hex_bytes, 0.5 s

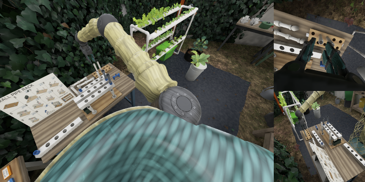R -495 644 835, 0 100 0, 70 0 72, 33. Base. Camera 852, 0 83 55, 100 0 0

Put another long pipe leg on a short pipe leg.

8268278AE800800800B39800800800
